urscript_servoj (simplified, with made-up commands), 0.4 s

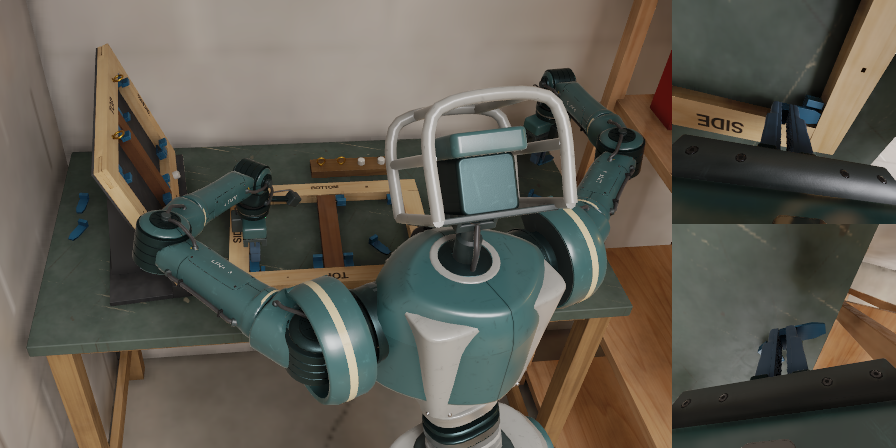R joints 95 64 -103 50 -83 85 -20, 486 -597 72, 0 0 -100, 8 -100 0, 8. L joints 95 29 -108 86 -85 75 -55, 510 135 33, 0 0 -100, -93 36 0, 8. Torso joints 383. Base. Camera -547 548 1149, 64 -37 -67, -47 -88 4
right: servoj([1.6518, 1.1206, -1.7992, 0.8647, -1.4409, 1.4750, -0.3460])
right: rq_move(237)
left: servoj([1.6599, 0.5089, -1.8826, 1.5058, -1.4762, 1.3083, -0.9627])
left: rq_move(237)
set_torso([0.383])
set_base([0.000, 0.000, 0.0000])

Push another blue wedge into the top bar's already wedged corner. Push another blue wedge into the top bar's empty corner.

right: servoj([1.6510, 1.1198, -1.7991, 0.8626, -1.4403, 1.4749, -0.3472])
right: rq_move(255)
left: servoj([1.6679, 0.5464, -1.8884, 1.5766, -1.4897, 1.3039, -0.9294])
left: rq_move(255)
set_base([0.000, 0.000, -0.0002])
